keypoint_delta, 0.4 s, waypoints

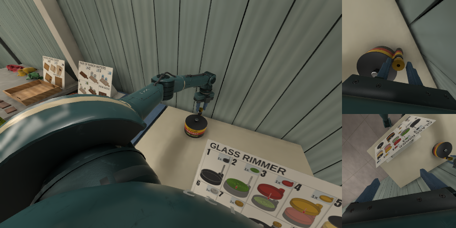R 382 83 160, 0 100 0, -65 0 76, 110. L 195 467 581, -2 100 0, 94 2 34, 40. Base. Head 50 41. Camera 1424, 0 66 75, 100 0 0

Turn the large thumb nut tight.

R500500500 L501500500465499535532500464 B500500500
